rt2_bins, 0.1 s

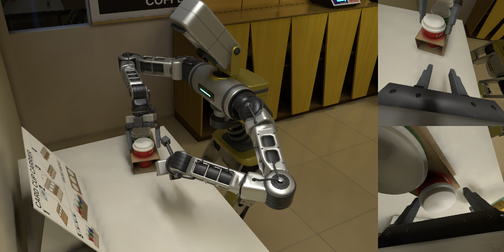R 345 -63 96, 11 41 -90, -78 60 18, 104. L 325 108 96, -11 -77 -63, -99 16 -1, 40. Base. Camera 729 1030 854, -40 -76 -50, -88 47 0

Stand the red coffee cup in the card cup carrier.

0 128 124 145 128 128 128 13 128 128 128 128 128 128 162 128 128 128
